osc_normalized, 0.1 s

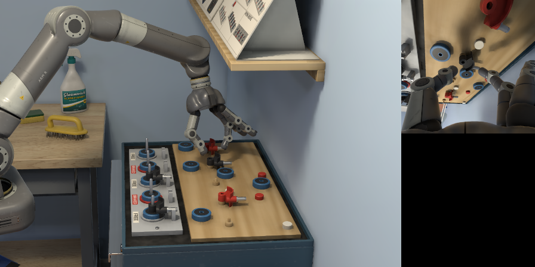R 717 -1 83, 9 -31 -95, 99 -2 10, 46, tips 0 -36 176, 30 122 159, 0 34 178, -30 122 159. Base. Camera -168 -1582 799, 44 83 -35, 89 -46 2

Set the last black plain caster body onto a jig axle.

[0.001, -0.005, -0.044, 0.000, 0.001, -0.055, 0.39, 0.000, 0.000, 0.000, 0.000, 0.000, 0.000, 0.000, 0.000, 0.000, 0.000, 0.000, 0.000, 0.000, 0.000, 0.000]
